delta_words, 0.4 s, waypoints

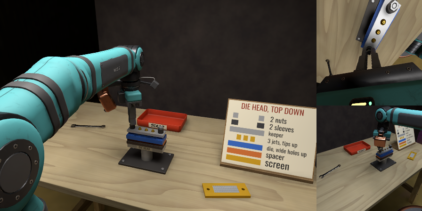R -94 360 741, 0 100 0, 34 0 -94, 12. Base. Camera 519, 0 38 93, 100 0 0

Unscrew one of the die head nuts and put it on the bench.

R left 1 away 1 ccw 29 close 12 B500500500
